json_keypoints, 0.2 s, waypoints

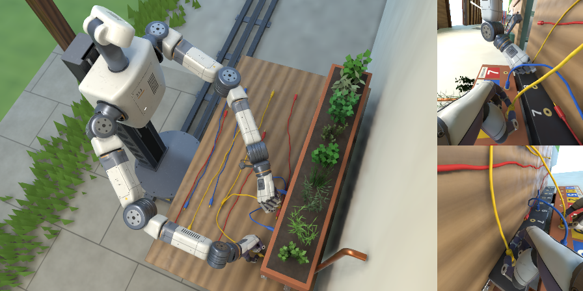R 742 -376 27, 72 -12 -68, -4 98 -21, 2, tips 20 34 107, 19 57 108, 6 46 61, -10 44 55, -22 43 50. L 745 -203 132, 74 -14 -66, 1 98 -21, 2, tips 19 -33 108, 18 -57 109, 6 -45 63, -10 -43 56, -22 -42 51. Base. Camera 800 -553 1422, -26 35 -90, 91 40 -10
{"right": {"points": [655.5, -362.2, 109.1, 742.4, -387.2, 29.4, 741.5, -365.2, 24.7], "thumb": [20.1, 33.8, 107.0], "index": [19.3, 56.9, 108.1], "middle": [6.3, 45.6, 61.2], "ring": [-10.4, 43.5, 54.9], "little": [-22.2, 42.7, 49.7]}, "left": {"points": [656.0, -185.2, 210.5, 745.0, -191.6, 129.4, 744.8, -213.6, 134.1], "thumb": [19.0, -33.2, 107.8], "index": [18.4, -56.7, 109.2], "middle": [6.1, -44.6, 62.8], "ring": [-9.8, -42.9, 55.9], "little": [-21.8, -41.9, 51.0]}, "base": [0.0, 0.0, 0.000]}

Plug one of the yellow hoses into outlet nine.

{"right": {"points": [639.3, -360.1, 108.8, 726.3, -384.2, 29.2, 725.6, -364.7, 25.0], "thumb": [16.9, 50.9, 96.0], "index": [21.6, 40.1, 97.3], "middle": [6.3, 45.6, 62.1], "ring": [-10.8, 43.6, 55.1], "little": [-22.0, 42.6, 50.4]}, "left": {"points": [654.2, -185.8, 211.1, 743.2, -193.2, 130.3, 743.1, -212.7, 134.4], "thumb": [21.0, -59.4, 88.2], "index": [25.9, -27.3, 83.9], "middle": [6.1, -45.5, 63.0], "ring": [-9.9, -43.0, 55.6], "little": [-21.4, -41.9, 51.1]}}
